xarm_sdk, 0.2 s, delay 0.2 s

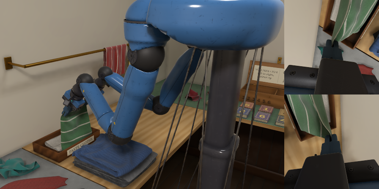R 641 -78 238, 59 6 -81, 80 8 59, 3. L 622 84 237, 58 6 -81, -80 -9 -59, 3. Base. Camera -351 910 769, 51 -80 -33, -84 -54 2
right.set_servo_cartesian([640.6, -77.6, 237.7, 143.8, 0.1, 95.8])
right.set_gripper_position(23)
left.set_servo_cartesian([622.0, 83.8, 236.9, -144.1, -0.2, -83.8])
left.set_gripper_position(28)
base.move(0.0, 0.0, 0.0)

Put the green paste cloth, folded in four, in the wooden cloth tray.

right.set_servo_cartesian([673.0, -77.5, 221.9, 144.8, 0.1, 94.2])
right.set_gripper_position(0)
left.set_servo_cartesian([660.9, 84.2, 221.5, -144.9, -0.1, -85.9])
left.set_gripper_position(0)
base.move(-0.1, 0.0, 0.0)
